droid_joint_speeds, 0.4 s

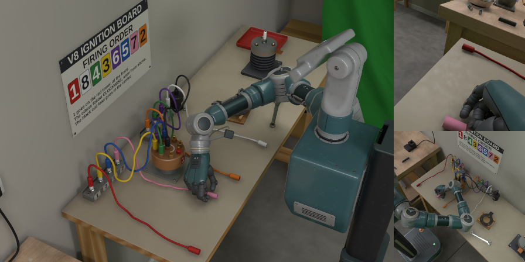R joints 65 43 -83 106 108 -65 -35, 371 -16 3, -36 -3 -93, -8 100 0, 12, tips 17 27 106, 17 66 107, 7 43 74, -10 40 66, -22 39 59. Torso joints 674. Base. Camera -128 1003 1209, 36 -68 -64, -88 -48 0

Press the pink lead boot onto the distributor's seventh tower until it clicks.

[-0.03, 0.00, -0.01, 0.00, -0.02, 0.03, -0.01, 0.89, -0.001, 0.008, 0.001, 0.000, -0.006, 0.002, 0.000, 0.000, 0.000, 0.000, 0.000, 0.000, 0.000, 0.000, 0.000, 0.000, 0.000, 0.000, 0.000]
